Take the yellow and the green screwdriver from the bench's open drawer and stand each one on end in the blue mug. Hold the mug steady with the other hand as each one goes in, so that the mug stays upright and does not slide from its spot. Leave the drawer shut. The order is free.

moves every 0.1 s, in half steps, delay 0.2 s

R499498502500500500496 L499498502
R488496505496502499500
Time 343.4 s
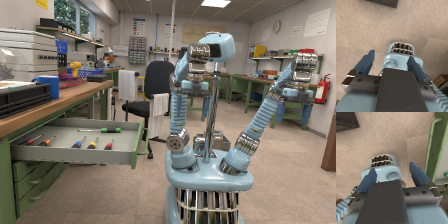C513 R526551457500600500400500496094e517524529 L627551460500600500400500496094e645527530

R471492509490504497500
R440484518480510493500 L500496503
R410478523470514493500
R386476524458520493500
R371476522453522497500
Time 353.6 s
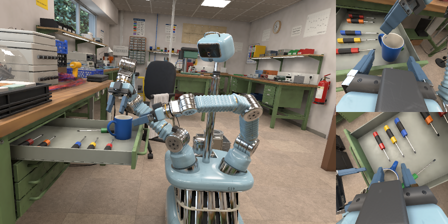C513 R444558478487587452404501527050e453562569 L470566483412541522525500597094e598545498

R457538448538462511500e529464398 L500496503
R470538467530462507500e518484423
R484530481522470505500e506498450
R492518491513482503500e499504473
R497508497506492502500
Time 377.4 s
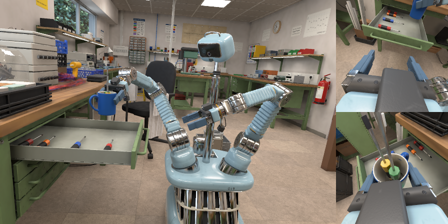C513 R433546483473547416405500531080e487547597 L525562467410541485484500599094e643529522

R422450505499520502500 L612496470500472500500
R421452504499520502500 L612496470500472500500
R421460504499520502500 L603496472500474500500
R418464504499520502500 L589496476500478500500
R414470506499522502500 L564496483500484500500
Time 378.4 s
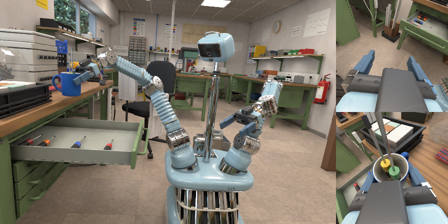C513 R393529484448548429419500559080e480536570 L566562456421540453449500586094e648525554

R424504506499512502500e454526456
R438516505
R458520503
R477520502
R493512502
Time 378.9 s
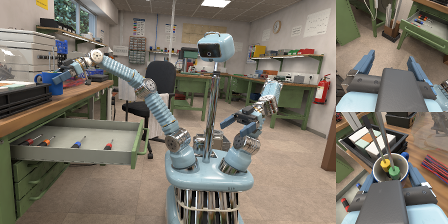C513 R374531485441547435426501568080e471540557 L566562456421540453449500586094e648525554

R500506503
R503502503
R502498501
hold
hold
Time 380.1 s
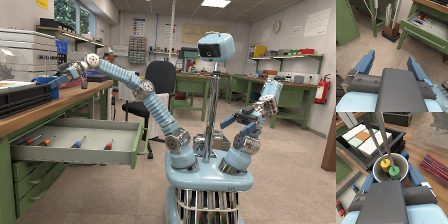C513 R371535485440547435427500568082e469542558 L566562456421540453449500586094e648525554

hold
R503496503
R508490509
R519484518
R534474534
R552468541501500498500
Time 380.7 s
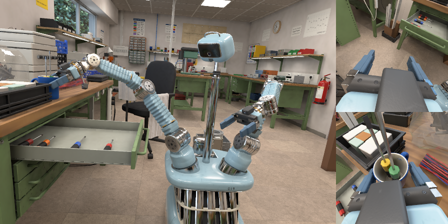C513 R371534486440547435427500568093e470541559 L566562456421540453449500586094e648525554

R574470537500502497500e557476551
R596478523500502494460e563478562
R620488510498502493460e574480571
R636496497499504492460e579484567
R641506489499506492460
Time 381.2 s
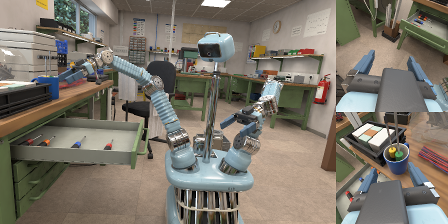C513 R391529493440548436428503569073e485535573 L566562456421540453449500586094e648525554

R644514485499506492460
R644520485499506492471
R644524485501508490500
R639528484502508491500
R638534483502510491500
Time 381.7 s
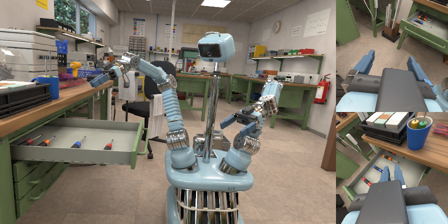C513 R422532490439550439432507573015e501533584 L566562456421540453449500586094e648525554

R635542483503512490500
R635548483503514490500
R629556484505514491500
R625562486508516491500e556500495
R621572484509518489500
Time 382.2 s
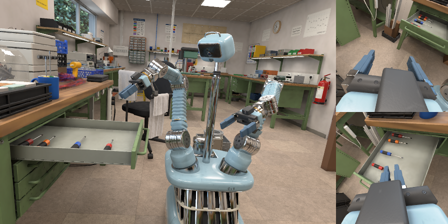C513 R455543486436556447441509580015e521532588 L566562456421540453449500586094e648525554

R612578485509520489500
R605590484511522491500
R597600485513524490500
R578602488513524490500
R559600492513522490500
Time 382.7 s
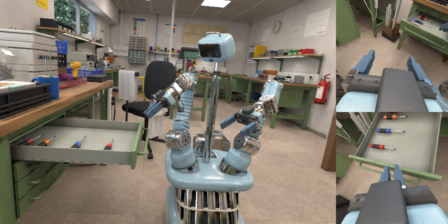C513 R483563482433564463456506590015e535531584 L566562456421540453449500586094e648525554

R536578494509516492500
R518550497505510494500
R508522499
R502506501
hold
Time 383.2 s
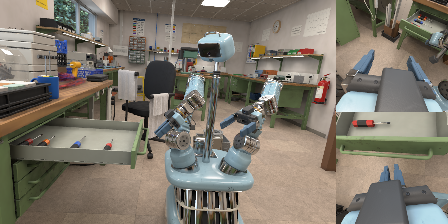C513 R494582480432570479470500596015e542528571 L566562456421540453449500586094e648525554

R499498502501500498500
hold
hold
R493496502
R484496500
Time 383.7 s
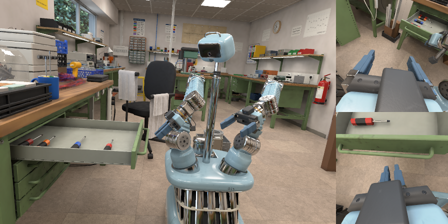C513 R494583480432571479470500595015e542527571 L566562456421540453449500586094e648525554

R474496499
R469496500
R470496501
R476496501
R476496501
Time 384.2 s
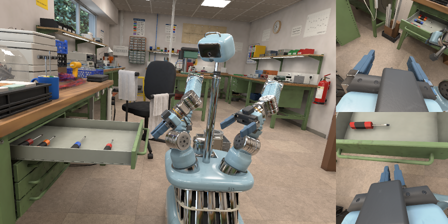C513 R488582480432571479470500595015e540527570 L566562456421540453449500586094e648525554

R470498501
R456498499
R435498500
R410498497
R393498496
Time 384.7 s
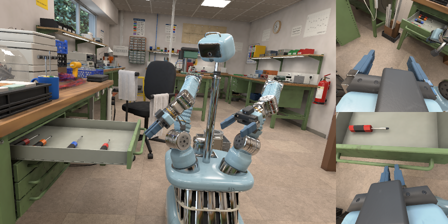C513 R481582480432571479470500595016e538526569 L566562456421540453449500586094e648525554

R383498495
R380498496
R379498497
R379498497
R378498496
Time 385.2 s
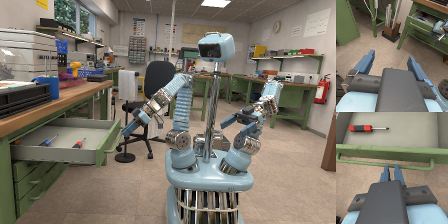C513 R454582478432571479470500595016e528523562 L566562456421540453449500586094e648525554

R378498496
R378498496
R378498496
R385498497
R396498496
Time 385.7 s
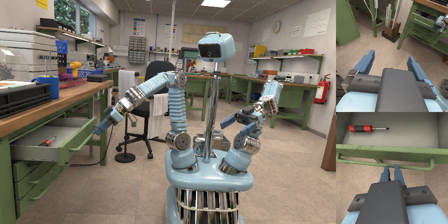C513 R424582477432571479470500596016e512523553 L566562456421540453449500586094e648525554

R410498495
R423498495
R437498497
R450498497
R463498497
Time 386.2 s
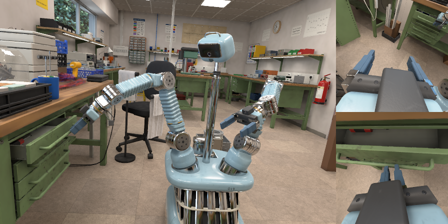C513 R400582476432571480471499596016e496526545 L566562456421540453449500586094e648525554

R474498496
R481498497
R487498497
R491498498
hold
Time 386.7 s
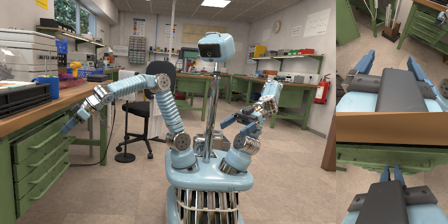C513 R392582476432571480471499596016e490529542 L566562456421540453449500586094e648525554

R510496498498498499500
R530494499
R557488501
R581482503500500500540
R591482504500500500540
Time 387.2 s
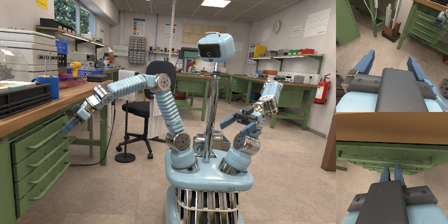C513 R394582476433571479470500595015e490529542 L566562456421540453449500586094e648525554

R588482504500500500540
R573486504498500499540
R551490504498500499540
R527494502500500500534
hold
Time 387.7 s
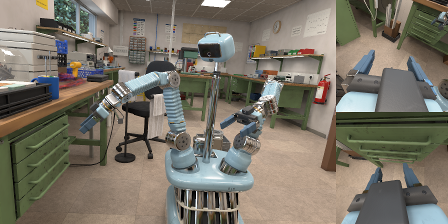C513 R413579477432570478470500595067e503524549 L566562456421540453449500586094e648525554

hold
R502496501
hold
hold
hold
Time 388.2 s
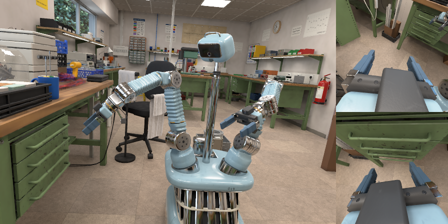C513 R415579477432570479470500595094e505524550 L566562456421540453449500586094e648525554

hold
hold
hold
hold
hold
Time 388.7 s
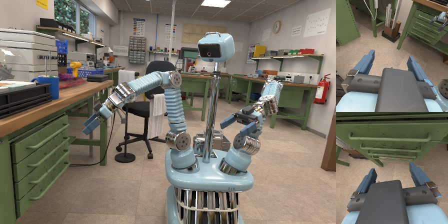C513 R415578477432570479470500595094e505524550 L566562456421540453449500586094e648525554

done
